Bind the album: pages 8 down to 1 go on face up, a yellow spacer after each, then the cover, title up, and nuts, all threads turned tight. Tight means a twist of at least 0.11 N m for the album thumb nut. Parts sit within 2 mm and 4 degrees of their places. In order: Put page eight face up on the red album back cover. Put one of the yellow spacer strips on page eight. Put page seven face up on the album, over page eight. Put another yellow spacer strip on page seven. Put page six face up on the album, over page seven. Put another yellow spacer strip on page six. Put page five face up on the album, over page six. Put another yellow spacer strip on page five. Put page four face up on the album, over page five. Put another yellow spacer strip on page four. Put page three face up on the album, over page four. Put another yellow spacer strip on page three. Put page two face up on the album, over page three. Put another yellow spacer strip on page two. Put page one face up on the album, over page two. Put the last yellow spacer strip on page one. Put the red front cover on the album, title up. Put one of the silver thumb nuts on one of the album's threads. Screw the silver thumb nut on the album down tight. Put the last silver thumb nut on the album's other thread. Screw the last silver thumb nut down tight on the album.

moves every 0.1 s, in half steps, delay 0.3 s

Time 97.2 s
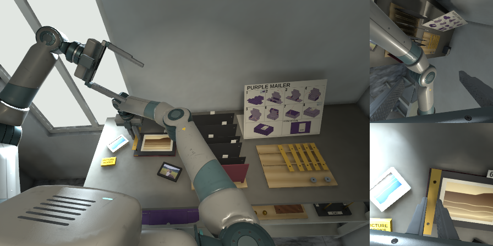C548 R418709420500600500600500496020e485628368 L448597390583554485555428542126e348605345

R503546497
R503538497
hold
hold
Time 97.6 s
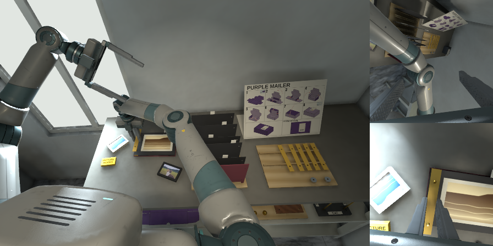C548 R418713420500600500600500496020e484631367 L448597390582554485555428542126e347605345

R501500496
hold
hold
R503498497500500500510
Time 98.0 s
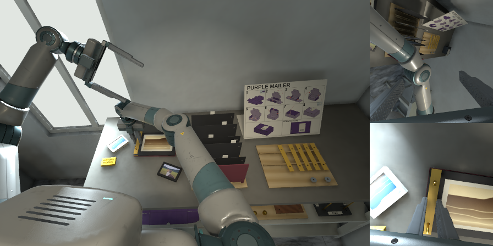C548 R418718420500600500600500496020e483634367 L448597390583554485555428542126e347605345

R503498497500500500506
R503494497
R503472497
R503446497
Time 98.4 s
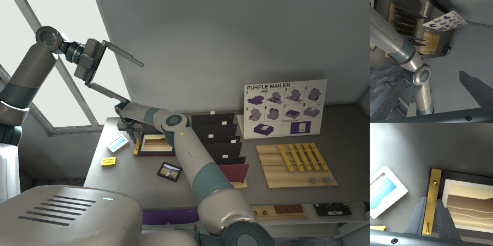C548 R418719420500600500600500496030e483634366 L448597390583554485555428542126e347605345

R506416496500494500500
R512396496498486499500e510440513
R529386492495466496500
R549384489491444494500
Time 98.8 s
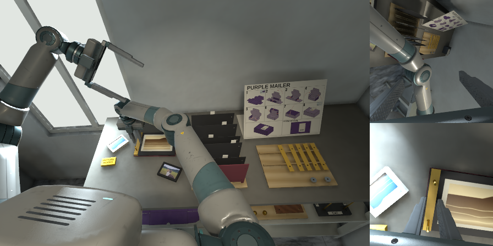C548 R418716420500600500600500496026e484632367 L448597390583554485555428542126e347605345

R578390481488422491500
R606396475485408490500
R628406469485404490500e603440523
R643416464485408490500
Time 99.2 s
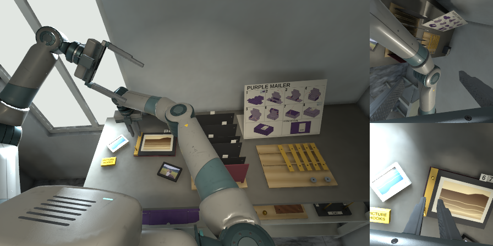C548 R421700419502600498599499511026e488622370 L448597390583554485555428542126e348606345

R651426461487412490500
R654436458487418490500
R657446456487422490500
R661452458488426491500e638470494
